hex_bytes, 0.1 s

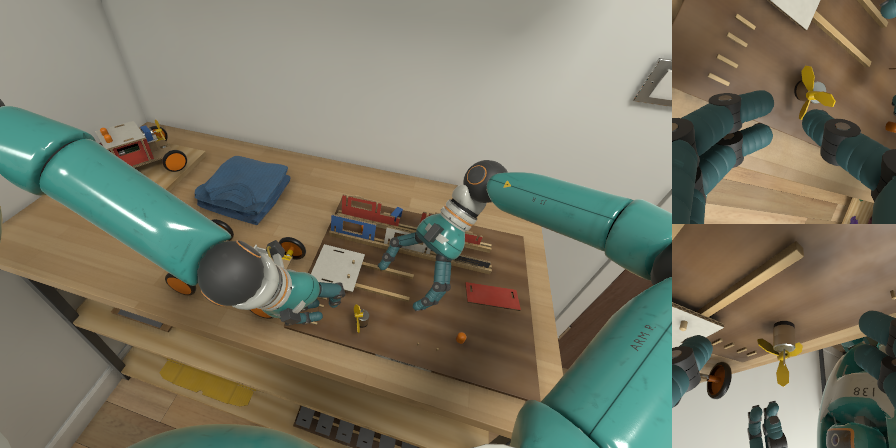R 143 548 396, -52 79 -33, 57 3 -82, 89, tips 0 -54 146, 12 53 147, -12 53 147. L -9 519 324, 43 84 35, 86 -49 11, 17, tips 0 20 145, 12 -14 146, -12 -14 146. Base. Camera 621, 2 71 71, 100 -3 0

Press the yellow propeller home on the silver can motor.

8008008008008008004968008008008008008008008008007EC82081E7D782F8F7FFF8007997D380084A7E08008547E0800800800
